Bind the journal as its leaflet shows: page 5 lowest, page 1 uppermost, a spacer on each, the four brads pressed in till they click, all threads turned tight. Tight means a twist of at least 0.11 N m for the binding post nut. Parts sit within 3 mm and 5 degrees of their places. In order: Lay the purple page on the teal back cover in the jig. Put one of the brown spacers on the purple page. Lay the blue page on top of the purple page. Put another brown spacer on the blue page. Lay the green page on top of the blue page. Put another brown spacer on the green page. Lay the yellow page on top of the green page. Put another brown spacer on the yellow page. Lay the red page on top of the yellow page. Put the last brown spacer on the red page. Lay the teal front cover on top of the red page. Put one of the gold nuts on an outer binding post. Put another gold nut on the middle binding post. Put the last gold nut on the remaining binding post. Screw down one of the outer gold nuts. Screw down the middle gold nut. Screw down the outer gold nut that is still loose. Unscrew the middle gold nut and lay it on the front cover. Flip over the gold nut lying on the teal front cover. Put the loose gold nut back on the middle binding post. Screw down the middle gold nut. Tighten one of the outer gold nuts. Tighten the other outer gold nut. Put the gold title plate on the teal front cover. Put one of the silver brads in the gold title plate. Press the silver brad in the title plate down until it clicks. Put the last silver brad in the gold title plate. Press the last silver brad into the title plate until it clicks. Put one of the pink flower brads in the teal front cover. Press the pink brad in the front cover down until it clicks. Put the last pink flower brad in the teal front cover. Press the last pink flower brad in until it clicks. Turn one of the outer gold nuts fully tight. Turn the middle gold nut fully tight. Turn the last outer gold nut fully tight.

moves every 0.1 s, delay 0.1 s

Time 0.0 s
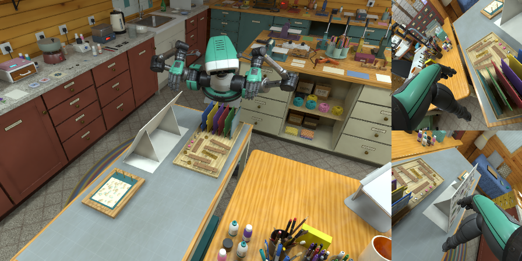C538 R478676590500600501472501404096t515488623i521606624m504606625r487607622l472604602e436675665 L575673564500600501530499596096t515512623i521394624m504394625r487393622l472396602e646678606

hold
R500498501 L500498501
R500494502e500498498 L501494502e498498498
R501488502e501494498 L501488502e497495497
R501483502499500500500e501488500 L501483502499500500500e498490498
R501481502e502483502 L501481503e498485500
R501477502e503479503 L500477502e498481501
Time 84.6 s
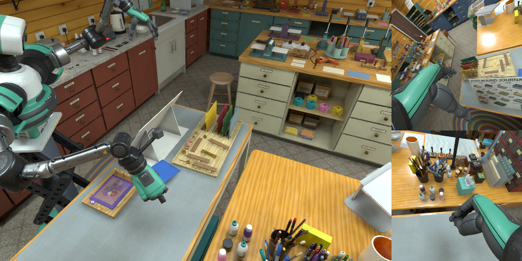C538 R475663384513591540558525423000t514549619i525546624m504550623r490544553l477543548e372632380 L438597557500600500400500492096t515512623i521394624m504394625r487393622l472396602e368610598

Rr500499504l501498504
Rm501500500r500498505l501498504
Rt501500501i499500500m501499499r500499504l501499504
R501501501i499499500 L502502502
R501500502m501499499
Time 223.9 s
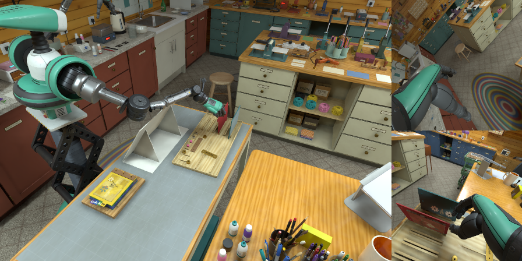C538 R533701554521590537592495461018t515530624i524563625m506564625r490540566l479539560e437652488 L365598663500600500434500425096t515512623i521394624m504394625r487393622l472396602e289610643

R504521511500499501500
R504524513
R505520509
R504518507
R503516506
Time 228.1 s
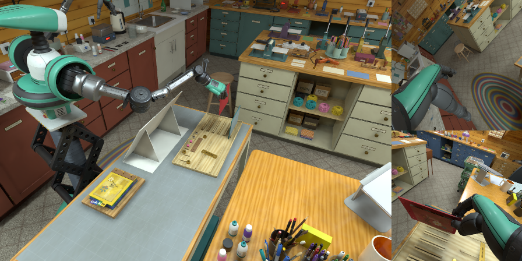C538 R536676558520591536592495461000t515539624i525554625m507554625r490542556l478542551e439645491 L366598663499600499434499425096t515512623i521394624m504394625r487393622l472396602e289610641

B451490478
B443489474
B436487472
B432487469
B431487468
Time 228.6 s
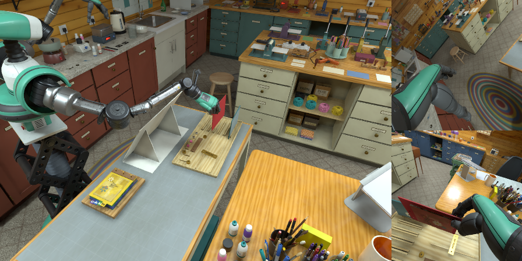C538 R521674516524590536589495454000t515539624i525554625m507554625r490542556l478542551e423645463 L359596633500600501428501431096t515512623i521394624m504394625r487393622l472396602e286610622

B431487468
B433487470
R490491504500500499500 B436488471
B440489473
R492493504 B447490477
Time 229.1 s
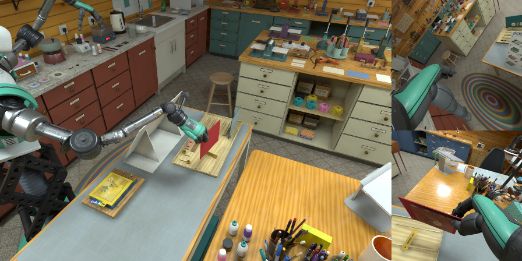C538 R505678466526591533583496445000t515539624i525554625m507554625r490542556l478542551e398645423 L358598600499600500421499439096t515512623i521394624m504394625r487393622l472396602e276611596

B457491481
B470493486
B482495491
B493498496
hold
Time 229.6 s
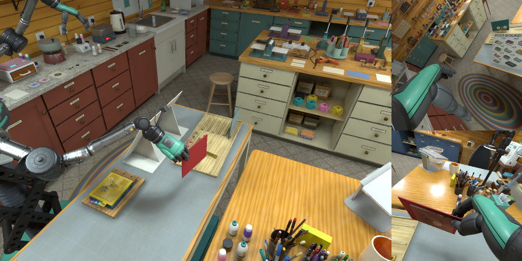C538 R489676438529590532580496440000t515539624i525554625m507554625r490542556l478542551e380645401 L349597580500600501417500444096t515512623i521394624m504394625r487393622l472396602e269611582

hold
Rt510548466i492472484m497475484
hold
hold
hold
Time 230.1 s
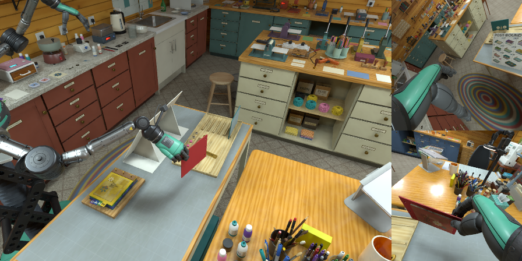C538 R488676439529591531580495440000t516539624i524554625m507554625r490542556l478542551e380645401 L349598582500600500417500444096t515512623i521394624m504394625r487393622l472396602e269611582

hold
hold
hold
R500501501500500501500 L500502502
R498505500503502507500
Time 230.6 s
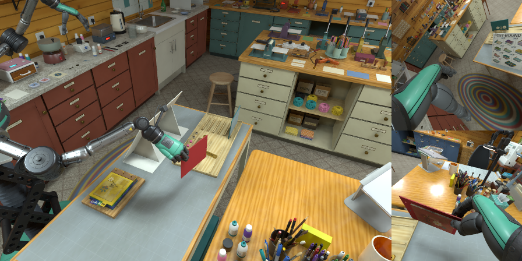C538 R488675439529591531580495440000t516539624i524554625m507554625r490542556l478542551e380645401 L349598582500600500417500444096t515512623i521394624m504394625r487393622l472396602e269611582

R496509499506504513500
R494512499508505517500
R492512499508505517500
R489512498509505517500
R487513497509505517500
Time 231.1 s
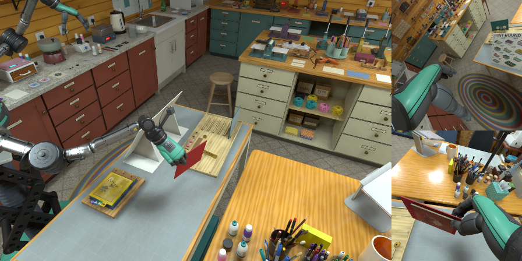C538 R485679437512592538574517435000t516539624i524554625m507554625r490542556l478542551e382643406 L349598581500600500417500444096t515512623i521394624m504394625r487393622l472396602e269611582

R484513496510504517500 L501501502
R481513495511504517500
R478513494511503516500
R476514493512503516500
R472515492513503515500
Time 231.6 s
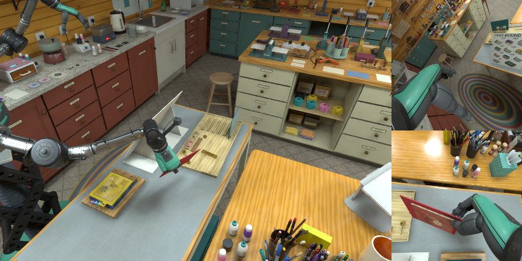C538 R476685435489584554560548436000t516539624i524554625m506554625r490542556l478542551e383642408 L349597581500600500417500444096t515512623i521394624m504394625r487393622l472396602e269611582

R469515491513502515500
R465516489513501514500
R461516489514500514500
R457517488515499513500
R453518487516498513500e474511458
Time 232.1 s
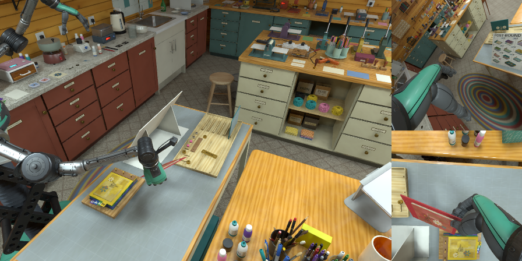C538 R460692430472565571542575449000t516539624i524555625m506554625r490542556l478542551e378648397 L349597581500600500417500444096t515512623i521394624m504394625r487393622l472396602e269611582

R451519486515497512500
R450520486514496512500
R450521487514495511500
R449522488513494511500
R450523488512493511500
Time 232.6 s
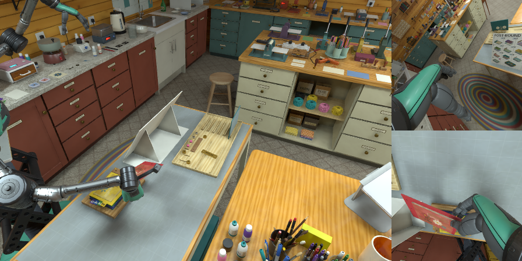C538 R435700423458538582527592471000t516539624i524555625m506554625r490542556l478542551e364653378 L349597581500600500417500444096t515512623i521394624m504394625r487393622l472396602e269611582

R450524488511493511500
R450526489510493510500
R451528489509492510500
R452530490508491510500t508548466m498477485
R456530491507492510500
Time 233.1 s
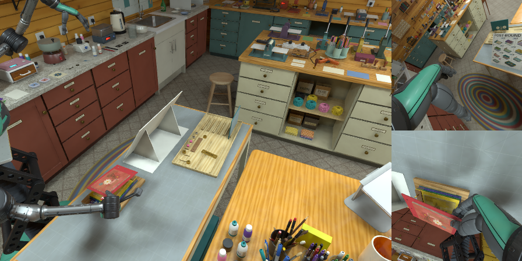C538 R412709416445516582513599489000t516539624i524555625m506554625r490542556l478542551e352657369 L349597581500600500417500444096t515512623i521394624m504394625r487393622l472396602e269611582

R471520495504495507500
hold
hold
R500501502
hold
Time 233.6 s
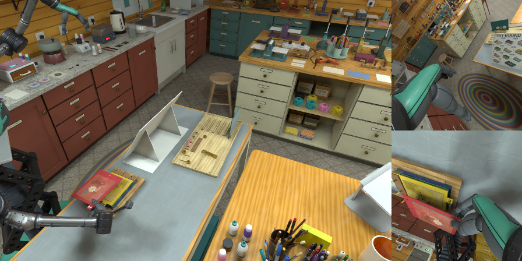C538 R398718412437503578502600498000t516539624i524555626m506554625r490542556l478542551e348660368 L349597581500600500417500444096t515512623i521394624m504394625r487393622l472396602e269611582

R505501506
R514501514
R521501520501500499500
R524502522
R522503520
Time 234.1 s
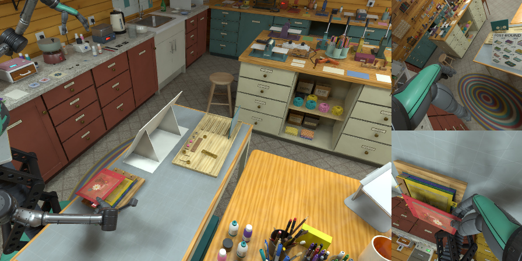C538 R403719416437503577503600498000t516539624i524555626m506554625r490542556l478542551e352663373 L349597581500600500417500444096t515512623i521394624m504394625r487393622l472396602e269611582

R517504516499501500500
R509504510
R503502505
Rt508548467i492471483
R499500502
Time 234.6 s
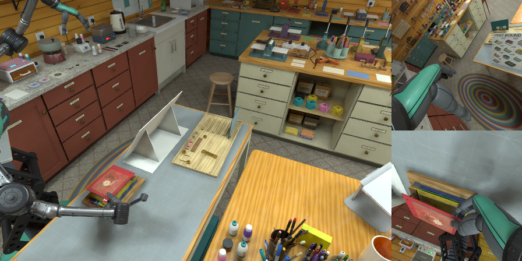C538 R410720422437503578503600498000t516539624i524555626m506554625r490542556l478542551e359665381 L349598581500600500417500444096t515512623i521394624m504394625r487393622l472396602e269611582

hold
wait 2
R499500502
R498500503
hold
hold
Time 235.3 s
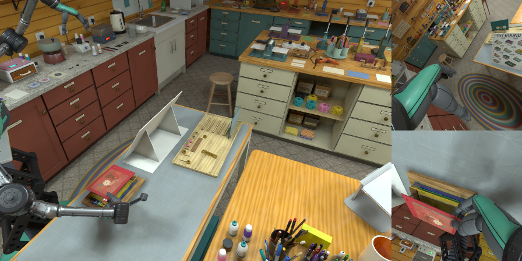C538 R410720423437504578503600498000t516539624i524555625m506554625r490542556l478542551e358665381 L349597581500600500417500444096t515512623i521394624m504394625r487393622l472396602e269611582

hold
R500501503499500501500
R500502503498499501500
R500501504497499502500
R499500504496500502500
R500500504
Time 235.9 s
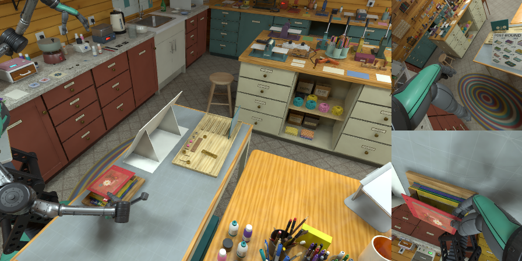C538 R410721423437504577502600496000t516539624i524555625m506554625r490542556l478542551e359665382 L349597581500600500417500444096t515512623i521394624m504394625r487393622l472396602e269611582

R500500503497500501500
R500500503496500502500
R500501503496500502500
R500501502497500501500
hold
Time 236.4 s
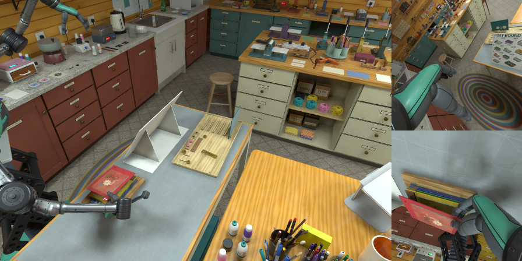C538 R410720423437507577499599490000t515539624i524554625m506554625r490542556l478542551e360665382 L349597581500600500417500444096t515512623i521394624m504394625r487393622l472396602e269611582

hold
hold
R499502502501500500500
R499504502
R499503501501500500500
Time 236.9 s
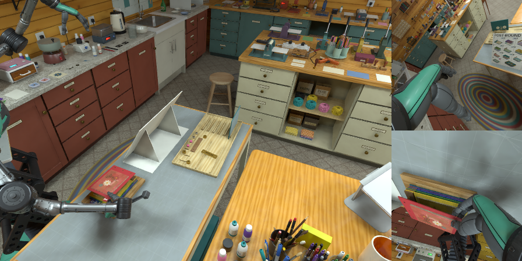C538 R410721423437507577499599490000t515539624i524554625m506554625r490542556l478542551e360665382 L349597581500600500417500444096t515512623i521394624m504394625r487393622l472396602e269611582

hold
R500500501
R500500502
R500500503
R500499504499500500500
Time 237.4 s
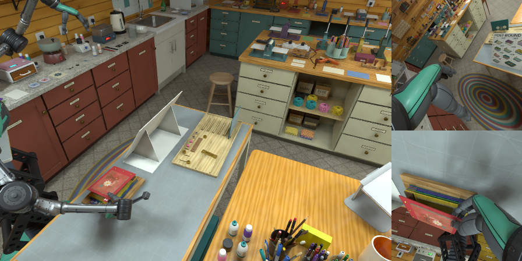C538 R410721423437507577499599490000t515539624i524554625m506554625r490542556l478542551e360665383 L349597581500600500417500444096t515512623i521394624m504394625r487393622l472396602e269611582

hold
R499499504t508548467i492471483
hold
R498500504
R498500503
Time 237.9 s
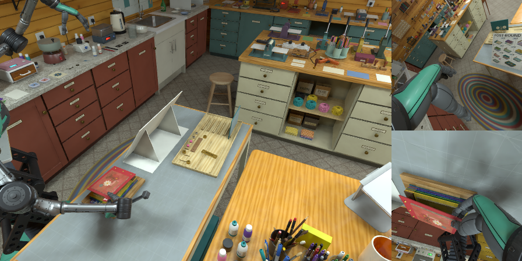C538 R410721424437508577499599489000t515539624i524554625m506554625r490542556l478542551e360665382 L349597581500600500417500444096t515512623i521394624m504394625r487393622l472396602e269611582

hold
R499500502
R499501501
hold
R499502501501500500500
R500501501
R500501502
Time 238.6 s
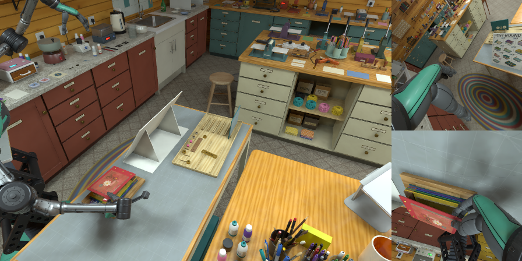C538 R410721424437507577499599490000t515539624i524554625m506554625r490542556l478542551e360665382 L349597581500600500417500444096t515512623i521394624m504394625r487393622l472396602e269611582

hold
hold
hold
R500499503497500501500i492470482m498477486
R500498504495500502500t506539478i494477488m499482490
Rt502514495i498492497m500493497
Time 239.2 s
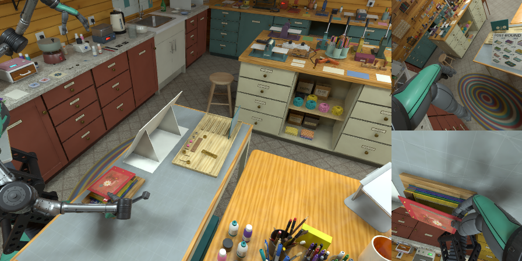C538 R410721423437508577498599488000t515539624i524554625m506554625r490542556l478542551e360665383 L349597581500600500417500444096t515512623i521394624m504394625r487393622l472396602e269611582

R500498504t500499500i500501500m499500500
R500498503t500499500i500502500m499501500
R501497503t501499500i500502500m499502500
R500497503t501499499i500502500m500502499
Rt501496500i500506500m500505500r500499501l500499501
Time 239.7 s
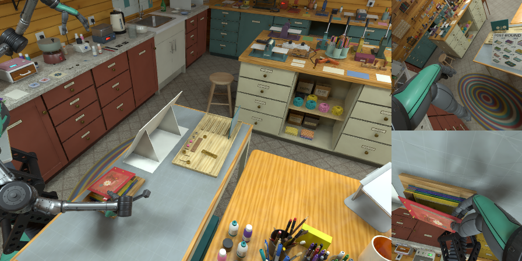C538 R410720424437509577497599486006t515536625i524556626m505557626r490542556l478542551e360664382 L349597581500600500417500444096t515512623i521394624m504394625r487393622l472396602e269611582

R499498502t500495500i500507500m501506500r501497503l500499504
R499498501i500504500r500498506l500499503
Rt500498500l501499506
R499500501498500500500r500500503l501499504
R500501501494499496500r500500502l501499504
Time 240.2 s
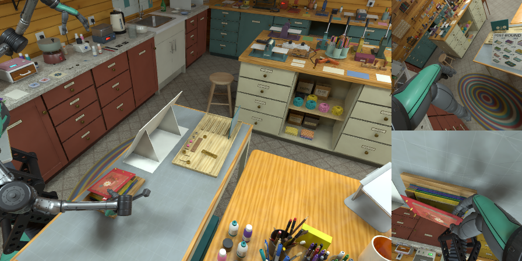C538 R410719424437509577497599486017t515531624i524563626m506563626r490540562l478540557e360664382 L349597581500600500417500444096t515512623i521394624m504394625r487393622l472396602e269611582

R501501500489499492500r500500502
R502500500486498489500r500500502
R502501500485498489500r500500502
R502501501485498489500r500500502e496482483
R502501501486498489500
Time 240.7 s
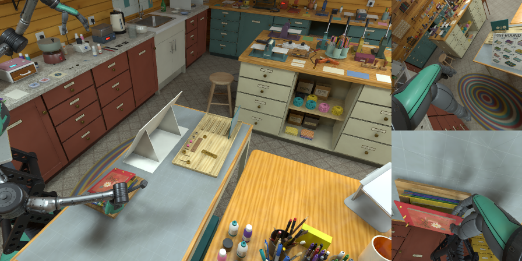C538 R411720423438533571513594467017t515531624i524562626m506563626r490540565l479539559e358660376 L349597581500600500417500444096t515512623i521394624m504394625r487393622l472396602e269611582

R501501501491498493500m500499499
hold
hold
Rm500499500
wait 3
R501501502
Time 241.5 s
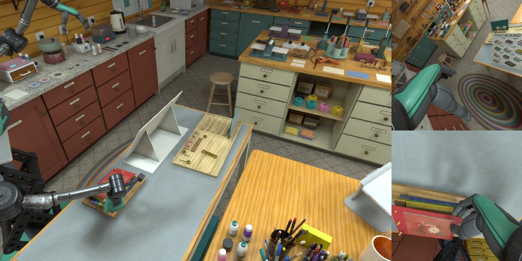C538 R411721423440545566521588458017t515531624i524562626m506563625r490540566l479539559e358656372 L349597581500600500417500444096t515512623i521394624m504394625r487393622l472396602e269611582

hold
hold
hold
R504503497
R508504492t500497500i500503500m499502500
R511500487m500503500
